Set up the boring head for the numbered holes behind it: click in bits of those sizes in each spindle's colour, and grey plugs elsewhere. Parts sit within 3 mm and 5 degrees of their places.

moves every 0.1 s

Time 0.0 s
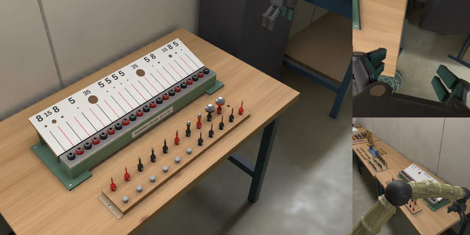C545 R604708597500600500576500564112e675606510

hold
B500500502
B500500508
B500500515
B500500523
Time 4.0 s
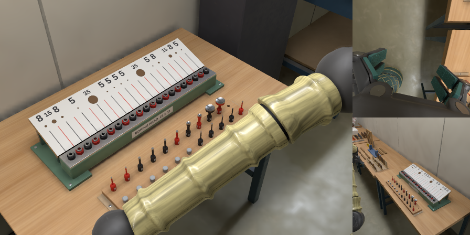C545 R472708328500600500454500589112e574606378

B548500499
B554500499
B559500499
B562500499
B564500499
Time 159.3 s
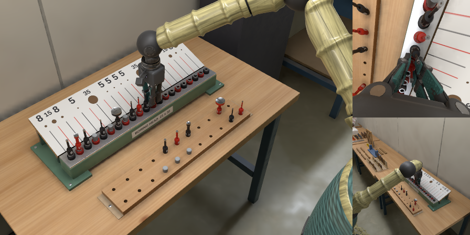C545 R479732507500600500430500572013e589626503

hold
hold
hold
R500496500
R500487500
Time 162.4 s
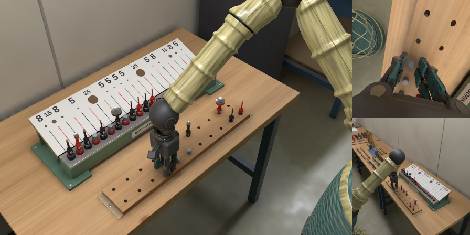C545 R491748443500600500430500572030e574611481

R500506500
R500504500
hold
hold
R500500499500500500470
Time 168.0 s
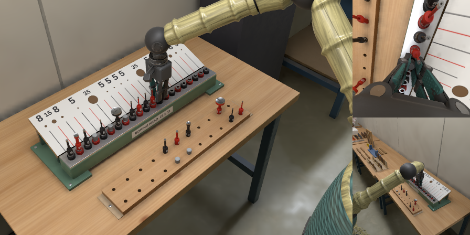C545 R484732513500600500430499572013e594626505

R499502501
hold
R499502500500500500500
hold
hold
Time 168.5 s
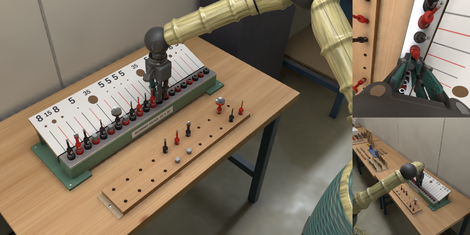C545 R484732513500600500430500572013e595626505

hold
R500500500
R500498499
hold
hold
R499498499500500500517
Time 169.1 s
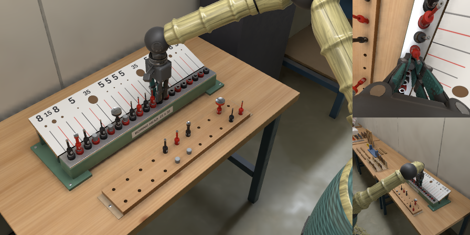C545 R484732513500600500430500572013e595626505

hold
hold
hold
R501496500
R501488500
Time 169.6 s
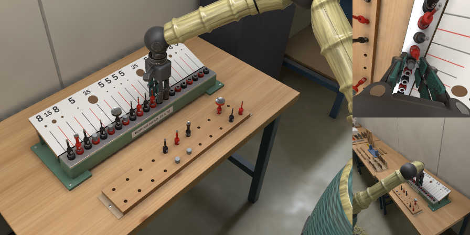C545 R484731513500600500430500572030e595626505

R500474500
R500458499
R501451495
R503452489
R506463478e512482491
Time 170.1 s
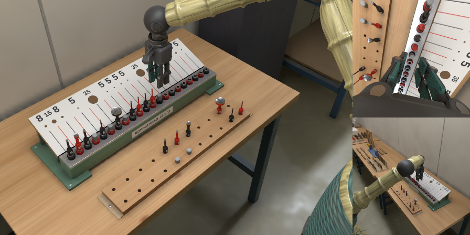C545 R485711511500600500430500572030e600617501

R509477464e512483491
R512493454e510484490
R514505449
R514515448
R513521450
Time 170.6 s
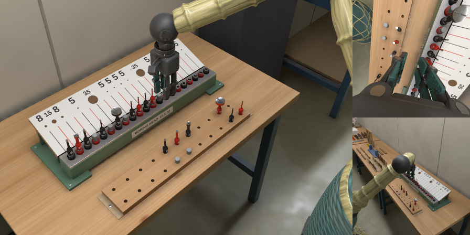C545 R491708487500600501430499572030e604608495

R513527452e495494493
R512529454
R512533456
R511535459
R510539463e480502493
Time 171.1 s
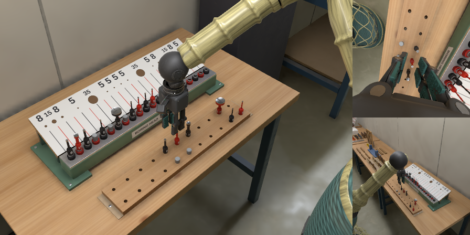C545 R498725463500600501430499572030e598605489

R509542468e477506494
R507543476
R503538487
R501530495
R501521500
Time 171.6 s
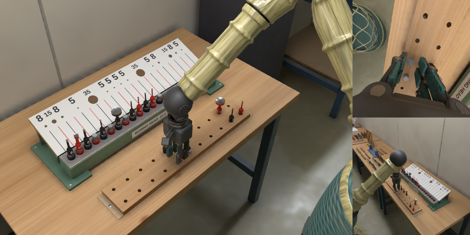C545 R501745453500600500431500572030e586608486

R500511500
hold
hold
hold
hold
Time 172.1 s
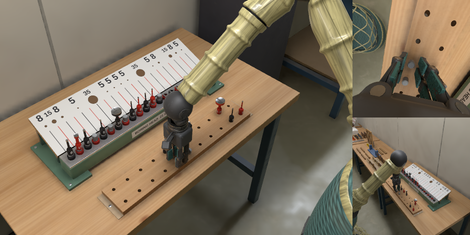C545 R501748453500600500430500572030e584609486

R500502500
R500505500
R500505500
R500503500
hold
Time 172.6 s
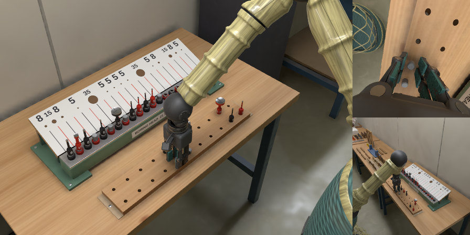C545 R501750453500600500430500572030e583610486

hold
R500500500500500500470
hold
hold
hold
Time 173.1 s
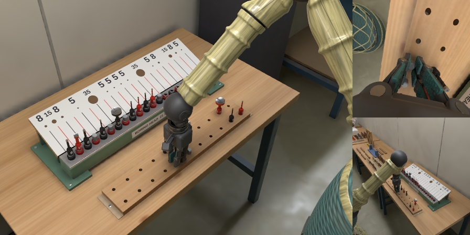C545 R501750453500600500430500572013e583610486

R500498499
R500491499e507499504
R500481500
R500466503
R500454506
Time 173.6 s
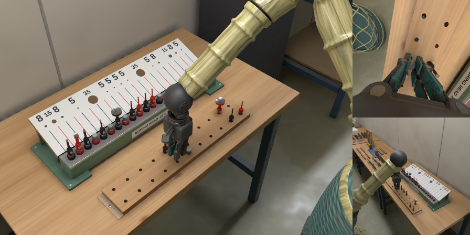C545 R501739454500600500430500572013e588608487

R499451517e532490508
R498456531
R497466543
R496474549
R495480552e519510517
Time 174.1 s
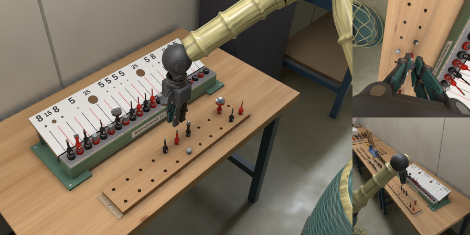C545 R500719474500600500430500572013e604606493

R495486554e514513517
R496492556e511514516
R496495556e508514514
R495498556e504515514
R495502556e501517514
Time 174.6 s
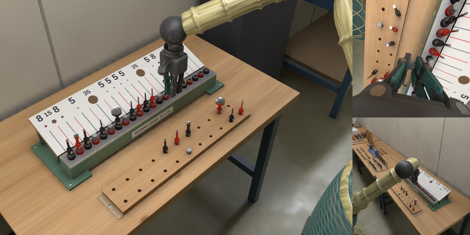C545 R497716504500600499430501572013e610614502

R495508554
R496513550
R497519536
R498523522
R499520509
